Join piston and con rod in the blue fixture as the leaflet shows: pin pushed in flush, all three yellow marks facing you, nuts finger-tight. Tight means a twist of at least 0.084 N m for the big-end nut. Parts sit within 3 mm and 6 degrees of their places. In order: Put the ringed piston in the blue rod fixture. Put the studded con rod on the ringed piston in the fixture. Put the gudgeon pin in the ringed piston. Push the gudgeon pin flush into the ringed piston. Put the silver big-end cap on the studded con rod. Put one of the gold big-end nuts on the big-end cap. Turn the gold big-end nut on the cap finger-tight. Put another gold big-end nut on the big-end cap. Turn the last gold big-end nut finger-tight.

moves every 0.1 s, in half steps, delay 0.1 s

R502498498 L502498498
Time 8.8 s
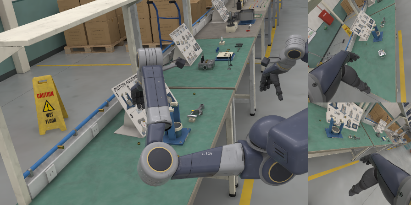C523 R598639577500600500469500595096t515488623i521606624m504606625r487607622l472604602e678621548 L481616516500600500532500405096t515512623i521394624m504394625r487393622l472396602e486614431

Le496510514
Le490532531
R502500498 Le488544543
Le492542547
Le495532538
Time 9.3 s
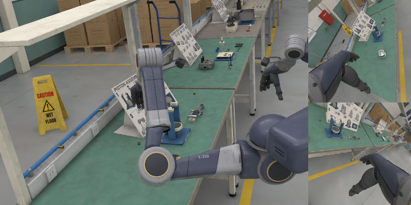C523 R598640577500600500469500595096t515488623i521606624m504606625r487607622l472604602e678621548 L481616516500600500532500405096t515512623i521394624m504394625r487393622l472396602e484622438

hold
hold
hold
hold
hold
B501499501
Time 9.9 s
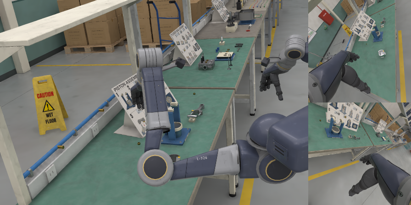C523 R598639577500600500469500595096t515488623i521606624m504606625r487607622l472604602e678620548 L481616516500600500532500405096t515512623i521394624m504394625r487393622l472396602e484623441

B503496504
B506491509
B509486513
B512482517
B515478521
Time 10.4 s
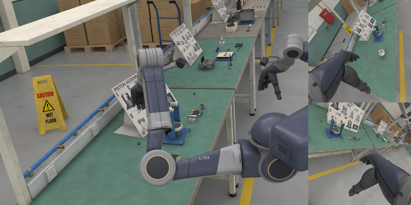C523 R597639580500600500466500594096t515488623i521606624m504606625r487607622l472604602e679620556 L482616516500600500535500406096t515512623i521394624m504394625r487393622l472396602e488623441

B519474525
B522470529
B524466533
B526463536
B529460539
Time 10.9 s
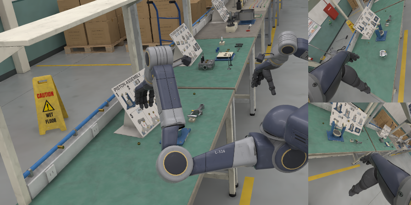C523 R593639594500600500456500590096t515488623i521606624m504606625r487607622l472604602e677620579 L486616517500600500545500411096t515512623i521394624m504394625r487393622l472396602e500623444

B532457543
B534454546
B536451548
B537448550
B539446553
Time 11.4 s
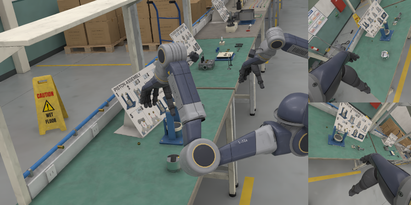C523 R583639616500600500440500580096t515488623i521606624m504606625r487607622l472604602e668620615 L492616521500600500561500421096t515512623i521394624m504394625r487393622l472396602e519623450

B541445555
B542444556
B543443557
B544441558
B544441559
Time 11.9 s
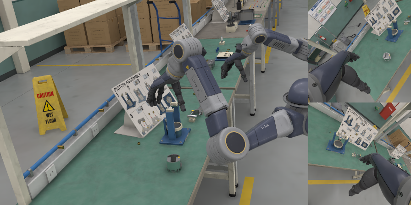C523 R568639636500600500425500567096t515488623i521606624m504606625r487607622l472604602e650620655 L497616525500600500575500434096t515512623i521394624m504394625r487393622l472396602e539623462

B544441559
B544441558
B544441558
B544441558
B543442557
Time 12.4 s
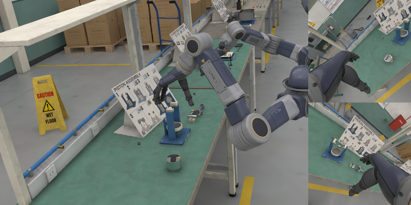C523 R547639655500600500413500548096t515488623i521606624m504606625r487607622l472604602e622620692 L503616531500600500588500452096t515512623i521394624m504394625r487393622l472396602e557623479

B542444556
B541446554
B539447552
B537449550
B535452547
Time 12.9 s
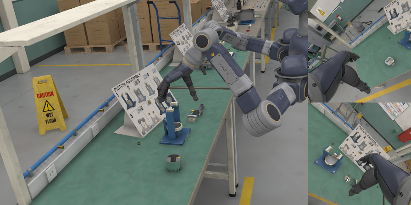C523 R522639669500600500404500528096t515488623i521606624m504606625r487607622l472604602e591620719 L506616539500600500596500473096t515512623i521394624m504394625r487393622l472396602e570623498

B533455544
B531458542
B528461539
B526464535
B523467532
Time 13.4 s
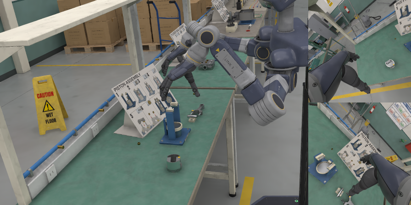C523 R503639675500600500401500513096t515488623i521606624m504606625r487607622l472604602e563620735 L507616544500600500599500488096t515512623i521394624m504394625r487393622l472396602e576623513

B520471528
B517475524
B514479520
B511484516
B509488511
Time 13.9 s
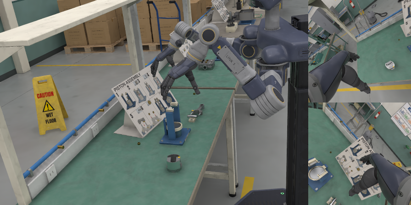C523 R493639678500600500400500504096t515488623i521606624m504606625r487607622l472604602e547620743 L508616547500600500600500496096t515512623i521394624m504394625r487393622l472396602e579623523

B506492507
hold
hold
hold
hold
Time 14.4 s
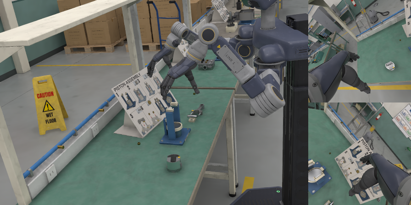C523 R490639678500600500400500503096t515488623i521606624m504606625r487607622l472604602e544620744 L508616547500600500600500498096t515512623i521394624m504394625r487393622l472396602e579623524

hold
hold
hold
L504498502
hold
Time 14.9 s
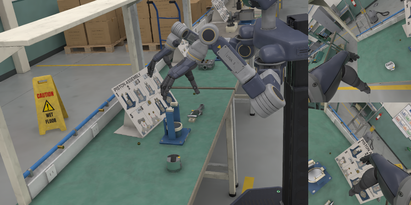C523 R490639678500600500400500503096t515488623i521606624m504606625r487607622l472604602e544620744 L508616547500600500600500498096t515512623i521394624m504394625r487393622l472396602e579623524

hold
hold
Li499500500m500505500r500501500
Li497500500m500529496r500518501l500505503
Li496500500m501553477r501548490l503533506
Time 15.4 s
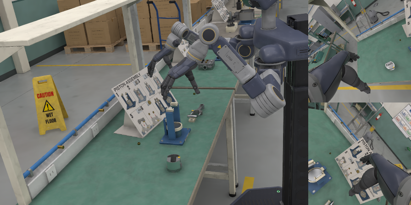C523 R490639678500600500400500503096t515488623i521606624m504606625r487607622l472604602e544620744 L508616547500600500600500498093t515512623i519394624m504414623r488406623l472400604e579623524

Li496500500m502552460r502562461l507560489
Li497500500m502530456r502543450l507556460
Lm501510472r501516459l502528455
Lm500501489
Lm500500497r500500494l501500492
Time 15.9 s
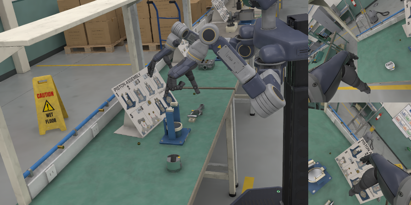C523 R490639678500600500400500503096t515488623i521606624m504606625r487607622l472604602e544620744 L508616547500600500600500498071t515512623i515396624m506456575r489460568l478461563e579623524

L502500502t500497501i500503501r501500497l501500496
R511496511500494500500 L503510506498506504500t500490501i500505501e513506496
R521492525500486500500 L505522511493514507500t500490501i500505501r500500499e527510491
R535488543500474500500 L508540517488524513500t500494500i500503500e531538492
R547484558500464500500 L507556525484532518500e527566495
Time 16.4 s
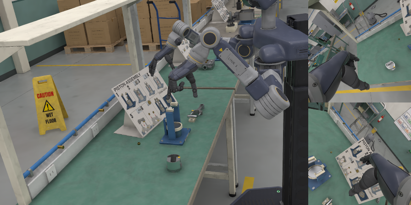C523 R494638682500600500400500492096t515488623i521606624m504606625r487607622l472604602e549622749 L508622549495600495599504488056t515502624i516405627m506456574r490460566l479461560e584627523

R555480572500456500500 L506572529481540522500e528590502
R564478581498450500500 L508582531479546523500e535606509
R570478586498446500500 L510588532479550525500e531620524
R569474588500444500500 L508588529477550525500e532622536
R569476588500444500500e566526537 L508588529477548525500t500493501i500498499m500500499l500500499
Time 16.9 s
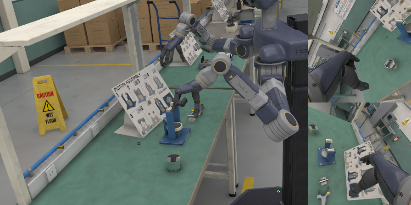C523 R513631706499600500418499443096t515488623i521606624m504606625r487607622l472604602e567632765 L509646557465592483579519441056t515502624i516407627m506456574r490460566l479461560e593656527

R568478585500444498500e574498538 L508588529479548525500t500499500i500494498m500501500
R561478578500450498500e576482536 L509588527479550525500t500501500i500496498
R554480567500458498500e565474527 L509588527476550527500i499495498
R540486549500468498500 L509590527476550527500
R526490532500478498500 L507590525477550525500m500499500
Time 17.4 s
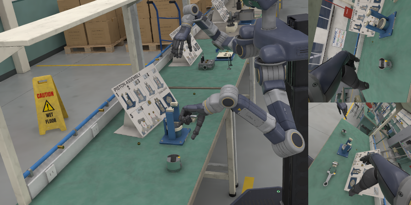C523 R526627722499600500444499417096t515488623i521606624m504606625r487607622l472604602e584630772 L509667564439578487543519412055t515502624i515407627m506457574r490460566l478461559e605682545

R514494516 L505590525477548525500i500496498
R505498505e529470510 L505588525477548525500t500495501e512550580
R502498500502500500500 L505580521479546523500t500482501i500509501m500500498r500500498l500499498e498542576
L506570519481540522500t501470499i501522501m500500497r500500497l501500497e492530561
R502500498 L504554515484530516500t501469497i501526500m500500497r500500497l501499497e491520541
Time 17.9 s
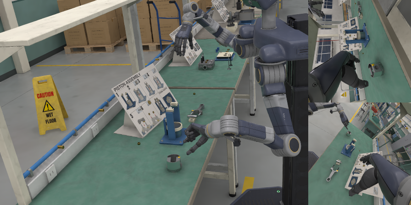C523 R528626725500600500448500415096t515488623i521606624m504606625r487607622l472604602e588627774 L510691572420559505497504400023t516479625i516426629m506456572r490460564l479461557e608695566

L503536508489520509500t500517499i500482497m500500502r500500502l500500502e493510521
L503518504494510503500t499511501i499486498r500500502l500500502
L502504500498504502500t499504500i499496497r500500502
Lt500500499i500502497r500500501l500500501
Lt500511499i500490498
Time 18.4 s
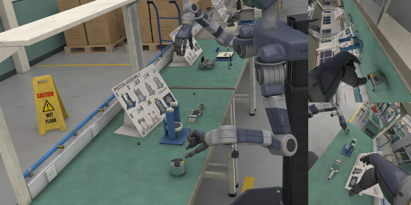C523 R528626725500600500448500415096t515488623i521606624m504606625r487607622l472604602e588627773 L510694573418557509489500401029t515484625i515423626m506456574r490460566l478461559e607696569

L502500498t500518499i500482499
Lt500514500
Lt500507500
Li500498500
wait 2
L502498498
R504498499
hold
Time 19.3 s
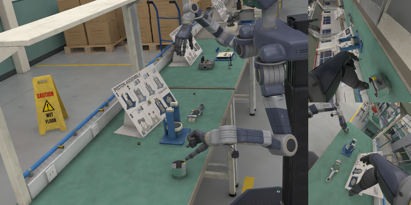C523 R528626725500600500448500415096t515488623i521606624m504606625r487607622l472604602e588627774 L510694573418557508490500401056t515502624i515404625m506456574r490460566l478461559e607696569

hold
hold
L508500485500498500500
L514500470
L519498460500498500500e500500498
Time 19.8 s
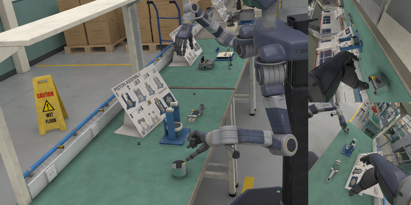C523 R528626725500600500448500415096t515488623i521606624m504606625r487607622l472604602e588627774 L511694570418557508491500400056t515502624i515404625m506456574r490460566l478461559e608696568

L520498456500496500500e496502501
L519500460e498500500
L516500468500498500500
L508498481
hold
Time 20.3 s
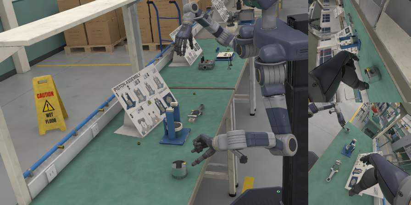C523 R528626724500600500448500415096t515488623i521606624m504606625r487607622l472604602e588627774 L515694560418557506493500400056t515502624i515404625m506456574r490460566l478461559e608696568

hold
L502500500
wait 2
L494506499e497508492
L486512500
L474518501
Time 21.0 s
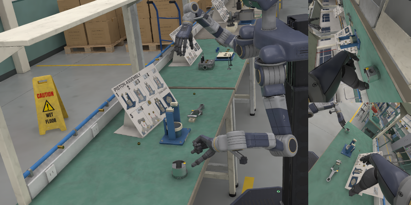C523 R528626724500600500448500415096t515488623i521606624m504606625r487607622l472604602e588627773 L512696561418557506493500400056t515502624i515404625m506456574r490460566l478461559e607697567

L466522502500498500500
L463528503
L466526502
L470520500
L476516501
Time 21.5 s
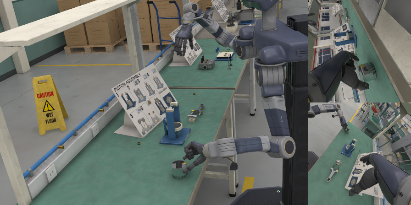C523 R528626724500600500448500415096t515488623i521606624m504606625r487607622l472604602e588627773 L503703561418558505494500400056t515502624i515404625m506456574r490460566l478461559e603696564

L484512502
L492508501
L498502500
hold
Lt500496500i500504500
Lt500488500i500512500
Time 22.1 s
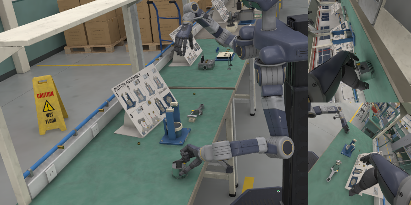C523 R528626724500600500448500415096t515488623i521606624m504606625r487607622l472604602e588627773 L501704561418557505494500400055t515501625i515405625m506456574r490460566l478461559e602696564

Li500512500
Lt500489500i500512500
Lt500501500i500501500
Lt501492500i501508500m500500498r500500499l501500499
Lt501484499i502516499m500500497r500500497l501500497
Lt501478498i502522498m500500497
Lm500500497r500500497l501500497
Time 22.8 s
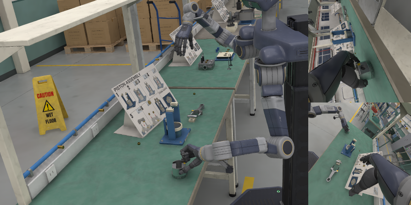C523 R528626724500600500448500415096t515488623i521606624m504606625r487607622l472604602e588627773 L501704561418557505494500400040t515492625i516416626m506456572r490460564l479461557e602696564

Lt501477497i501523497m500500497r500500497
Lm500500497l501500498
Lm500500497r500500497l500500498
Lm500500497l500500498
hold
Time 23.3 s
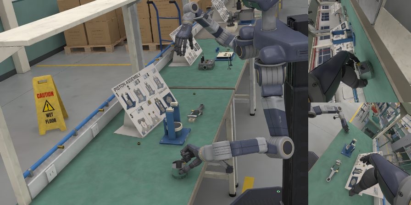C523 R528626724500600500448500415096t515488623i521606624m504606625r487607622l472604602e588627773 L501704561418557505494500400040t515491624i515416625m506456567r490460560l479461554e602696564

L502492500m500500497r500499498l500499498
L502484502
L505474511500502500500
L507468523m500499498r500499499l500499499
L514468544500506500500
